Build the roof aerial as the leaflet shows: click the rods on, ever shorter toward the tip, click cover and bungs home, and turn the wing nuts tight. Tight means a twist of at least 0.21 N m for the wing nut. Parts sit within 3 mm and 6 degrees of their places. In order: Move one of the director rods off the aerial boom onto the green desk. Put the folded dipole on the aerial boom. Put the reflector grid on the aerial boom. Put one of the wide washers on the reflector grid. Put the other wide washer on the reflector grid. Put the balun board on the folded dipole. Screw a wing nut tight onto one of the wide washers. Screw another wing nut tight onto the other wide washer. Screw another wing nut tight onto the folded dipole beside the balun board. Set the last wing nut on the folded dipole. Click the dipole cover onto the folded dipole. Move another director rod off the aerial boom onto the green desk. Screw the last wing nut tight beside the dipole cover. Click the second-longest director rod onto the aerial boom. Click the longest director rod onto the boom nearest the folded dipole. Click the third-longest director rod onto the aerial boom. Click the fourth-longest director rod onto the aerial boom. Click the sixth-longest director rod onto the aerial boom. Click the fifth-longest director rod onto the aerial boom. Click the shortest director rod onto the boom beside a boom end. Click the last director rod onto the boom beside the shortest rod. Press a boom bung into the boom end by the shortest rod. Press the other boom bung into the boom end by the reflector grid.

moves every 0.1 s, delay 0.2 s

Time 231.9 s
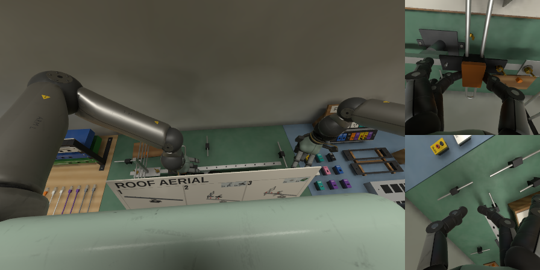C559 R611666323500600500469500405018t500481645i523602629m500517647r477601631e639553269 L476675309501598521400502495032t500526643i523422645m500476645r477423645e415564314

hold
hold
hold
hold
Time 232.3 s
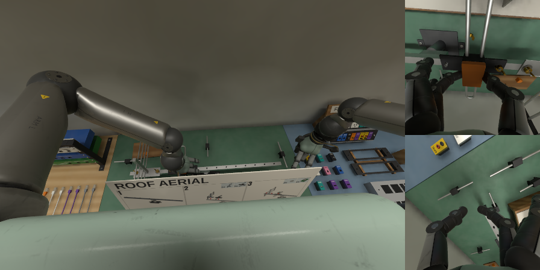C559 R611666323500600500469500405018t500481645i523602629m500517647r477601631e639553268 L475674308501598521400502495033t500526644i523422645m500476646r477423645e415564314

Lt500481494m500529489
L499496499t500501500m500501500
Lm500500501
Lm500500499
Lt500500499m500501499
R499500499t500498500m500502500 L499498499t500501500m500501499
R499502497500503499500t500497500m500503500 L499493498t500505500i500498499m500497500r500498499e503492502
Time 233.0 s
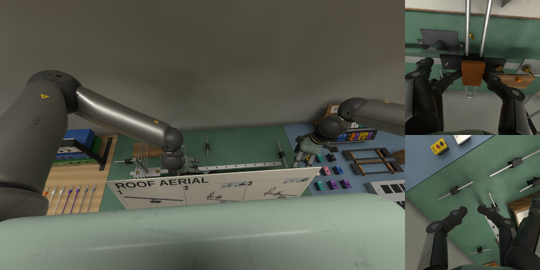C559 R611666323500600500469500405018t500481645i523602629m500517647r477601631e639553268 L475674309501598521400502495038t500528644i523422645m500473647r477423645e415563314

R498505494499508498500 L498485497t500506501i500487493m500495500r500488494
R498507492498515496500 L496475497i500484491m500494500r500483491
R498507492497521494500 L491468498t500502501i500482488m500497500r500486492
R497507494495527492500 L479465501i500487491r500487491
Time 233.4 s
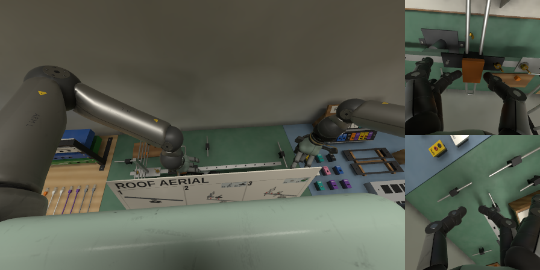C559 R611668322501600499463500407023t500479645i523602629m500519647r477601631e639554269 L475671308501598521400502495043t500531644i523419644m500471647r477420644e415560315

R497507494493533491500 L468465505499500500500i500491493r500490492
R497507495492536491500 L459467509498500500500i500495496
R497507494491537492500e482506531 L455469510497500500500i500498498e449470470
R498507494490537494500 L453472511496500500500i500498498r500498498
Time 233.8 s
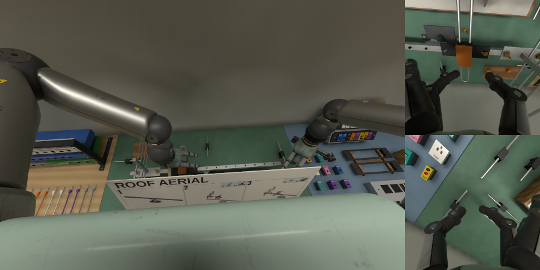C559 R611671319510599490431500428024t500478645i523602629m500520647r477601631e635556278 L467656310501598521400502496048t500533645i523400631m500468646r477402633e404549312

R500507494489537496500 L453474511496500501500i500497497
R501508493488538497500 L453475512496500501500
R501508494488537499500 L452477512496500500500
R500509495488537501500 L451478513496499500500i500496497e468490460
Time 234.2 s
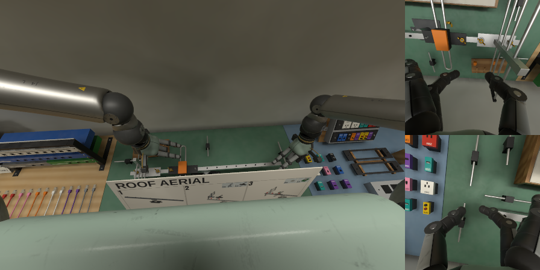C559 R611674317508595469403500476024t500478645i523602629m500520647r477601631e629559288 L448644315501599516400501496048t500533645i523400632m500468646r477398630e383538296

R500508494489537502500 L451478513497499500500e477491465
R501508494490537504500 L452478513497500500500i500498498
R502509493490537506500 L452478512496500501500
R501509492491537507500 L451478513496500501500
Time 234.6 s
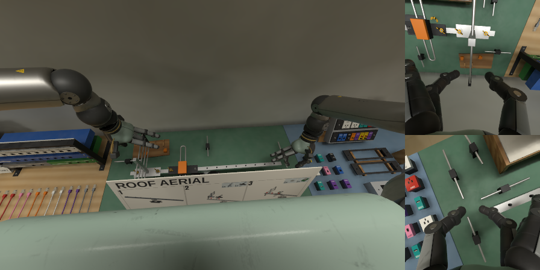C559 R611678314485588454405500532024t500478645i523602629m500520647r477601631e625566292 L427634321501599511400501495048t500533645i523398630m500468646r477398629e368534278

R501509493492536508500 L452478513496500501500
R501510492493537509500 L451477513497499500500
R500510492495537510500 L452478513497499500500e499492493
R499512491496536511500 L453478512497500501500
